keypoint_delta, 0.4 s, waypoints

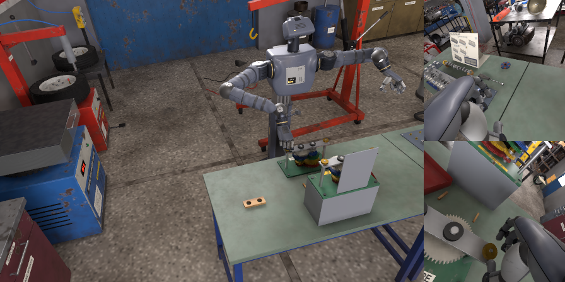R 326 1065 1304, 0 100 0, 19 0 -98, 24, tips 16 19 107, 16 74 107, 7 44 74, -10 40 66, -22 39 59. L 924 874 1485, -15 94 -30, -90 -1 44, 30, tips 16 -16 107, 16 -78 108, 6 -43 74, -10 -40 66, -22 -39 59. Base. Camera 1230, -5 60 80, 100 9 0

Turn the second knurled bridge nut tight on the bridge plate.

R499518500500501505502501496t500499500i500500500m500500500r500500500l500500500 L500500500496500502504500498t500500500i500499500m500500500r500500500l500500500 B500500500
